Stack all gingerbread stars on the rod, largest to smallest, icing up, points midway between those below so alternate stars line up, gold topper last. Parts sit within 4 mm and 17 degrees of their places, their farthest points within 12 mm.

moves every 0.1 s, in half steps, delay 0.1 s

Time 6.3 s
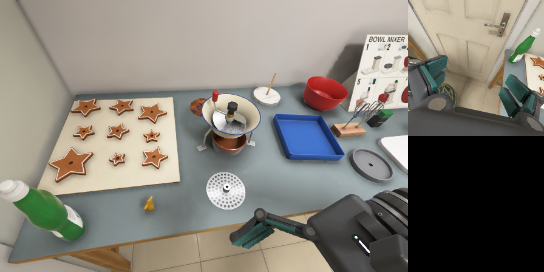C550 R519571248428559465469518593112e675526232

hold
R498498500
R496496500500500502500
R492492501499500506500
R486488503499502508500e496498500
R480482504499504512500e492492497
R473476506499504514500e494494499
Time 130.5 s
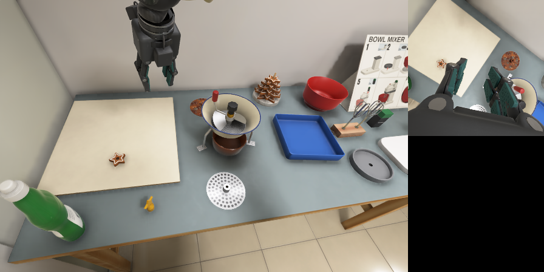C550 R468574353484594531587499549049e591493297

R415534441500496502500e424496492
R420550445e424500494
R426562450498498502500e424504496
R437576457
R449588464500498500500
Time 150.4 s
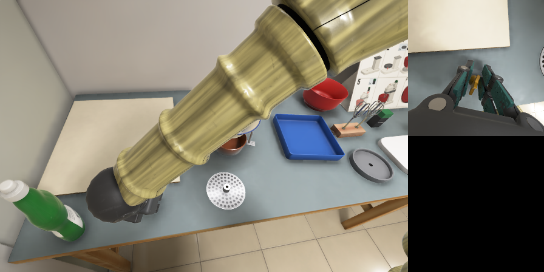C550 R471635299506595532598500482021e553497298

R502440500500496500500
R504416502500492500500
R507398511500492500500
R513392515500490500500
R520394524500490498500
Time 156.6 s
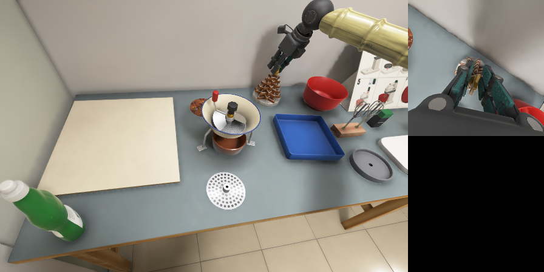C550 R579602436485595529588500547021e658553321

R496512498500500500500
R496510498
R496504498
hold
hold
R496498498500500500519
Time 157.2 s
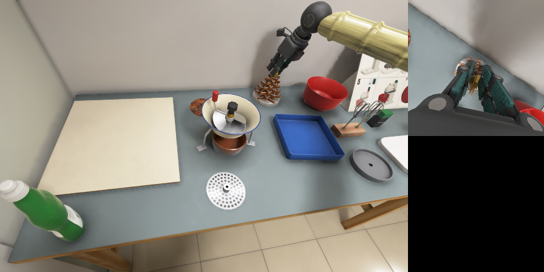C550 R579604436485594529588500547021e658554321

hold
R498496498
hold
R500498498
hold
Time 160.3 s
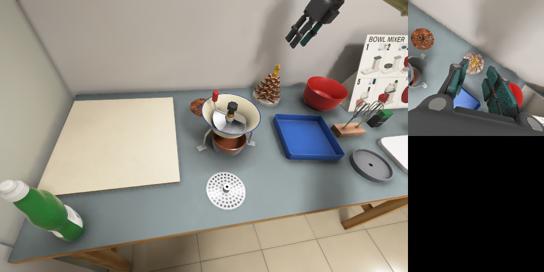C550 R584568426485594529588500547040e660544313

done
